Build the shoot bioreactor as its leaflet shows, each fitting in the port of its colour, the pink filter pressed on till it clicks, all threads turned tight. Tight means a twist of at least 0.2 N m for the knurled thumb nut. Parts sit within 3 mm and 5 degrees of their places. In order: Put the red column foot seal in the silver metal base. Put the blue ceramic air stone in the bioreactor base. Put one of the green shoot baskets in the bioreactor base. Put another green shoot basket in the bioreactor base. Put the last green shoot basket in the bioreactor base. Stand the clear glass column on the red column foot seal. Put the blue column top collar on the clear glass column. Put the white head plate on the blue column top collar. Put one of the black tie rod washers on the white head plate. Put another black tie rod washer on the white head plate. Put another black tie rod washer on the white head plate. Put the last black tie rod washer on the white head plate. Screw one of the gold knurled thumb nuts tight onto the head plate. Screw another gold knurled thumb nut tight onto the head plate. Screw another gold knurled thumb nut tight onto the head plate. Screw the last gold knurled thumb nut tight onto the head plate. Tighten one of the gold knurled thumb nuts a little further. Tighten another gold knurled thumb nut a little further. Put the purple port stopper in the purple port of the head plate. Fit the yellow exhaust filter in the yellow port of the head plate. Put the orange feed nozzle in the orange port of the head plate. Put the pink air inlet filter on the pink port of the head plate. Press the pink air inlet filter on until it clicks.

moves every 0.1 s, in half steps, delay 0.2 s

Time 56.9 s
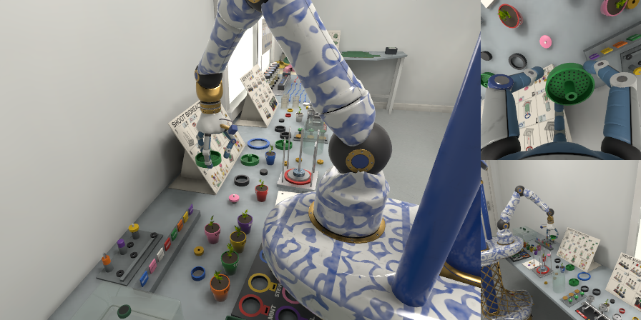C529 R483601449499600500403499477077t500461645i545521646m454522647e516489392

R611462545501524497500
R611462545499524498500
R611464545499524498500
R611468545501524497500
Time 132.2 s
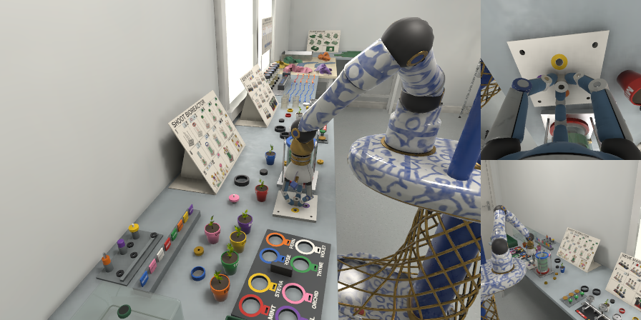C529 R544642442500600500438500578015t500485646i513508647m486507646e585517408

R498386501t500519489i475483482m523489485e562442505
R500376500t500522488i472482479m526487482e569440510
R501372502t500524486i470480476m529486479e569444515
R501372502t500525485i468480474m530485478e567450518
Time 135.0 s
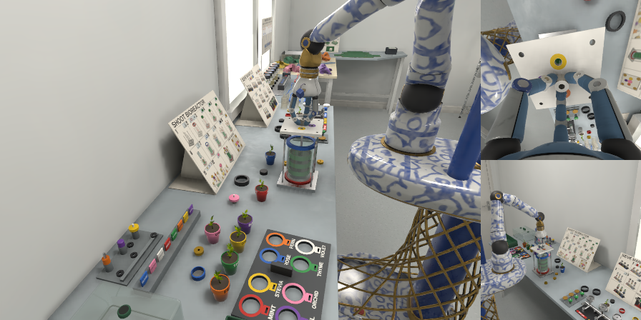C529 R553589481497600498444500583014t500486646i514507647m488508645e607485435

R502506499496500502500
R503508501
R503510501
R500510500
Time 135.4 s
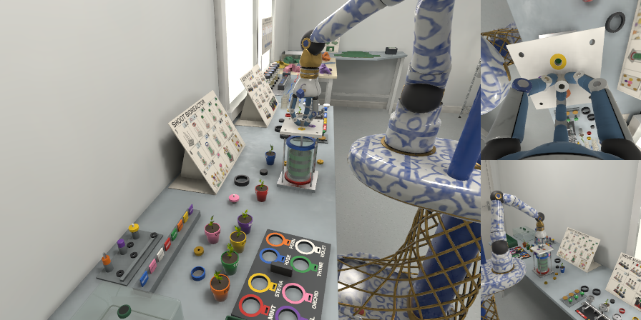C529 R553590481497600497444501583014t500486646i514507647m488508645e607485436

R498510501
R500510500
R500510500
R500510500t501525485i467481474m528486480
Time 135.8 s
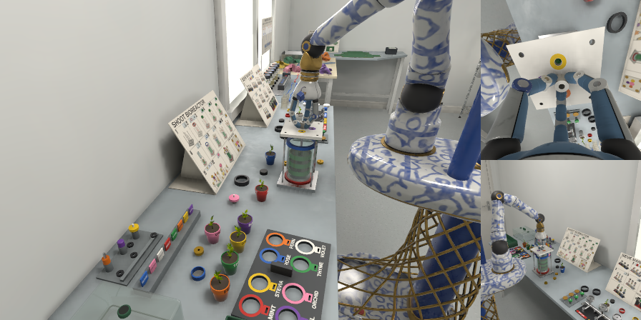C529 R553592481496600496444501583014t500486646i514507647m488508645e605486437

R500510500t501525485
R500510500t501525485
R500510500t501524485
R500498500t501524485i467480473
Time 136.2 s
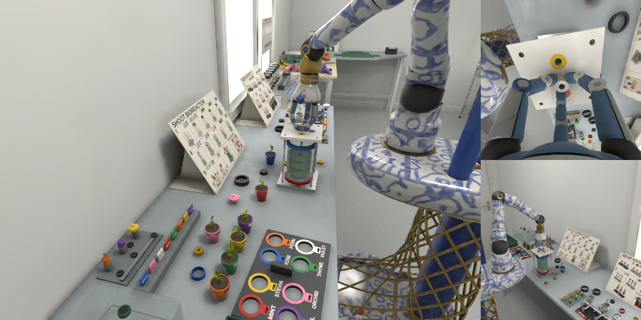C529 R553594481496600496444501583014t500486646i514507647m488508645e604486437

Rt501524485
Rt501524485
Rt501524485
Rt501524485
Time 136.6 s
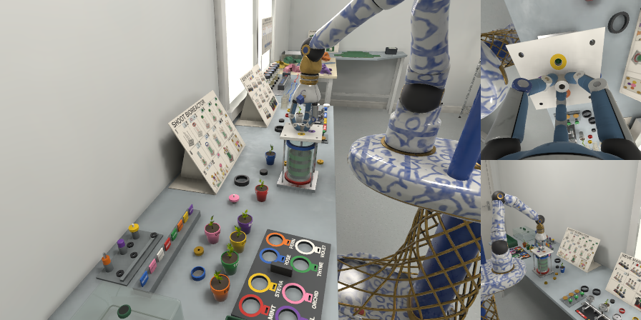C529 R553594481496600496444501583014t500486646i514508647m488508645e604486437

Rt501524485m527486480
Rt501524485
R500502500t502524485
Rt502524485
R500502500500502500500t502524485
Rt502524485
Rt502524486
Rt502524486
Rt502524486i467481473m527486481
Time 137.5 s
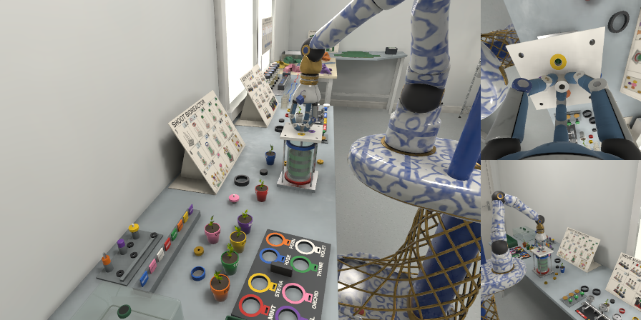C529 R553594481496600496445501583014t500486646i514508647m487508645e604486437

Rt502524486
Rt502524485
Rt502524485
Rt502524485
R501502502500498500500t502524485
Rt502524485m526486481
R500502500500496500500t502524485
Rt502524485i466481472
Rt502524485
Rt502524485
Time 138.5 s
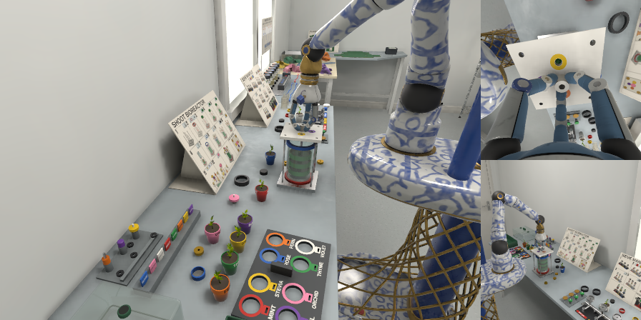C529 R553594481496600496443501582014t500486646i514508647m487508645e604486437

Rt502524485i467480472
Rt502524485
Rt502524485
Rt502524486m526486482
Rt502524486
R501502502500504500500t502524486
Rt502524486m526487482
R500502500499506498500t502524485
Rt502524485
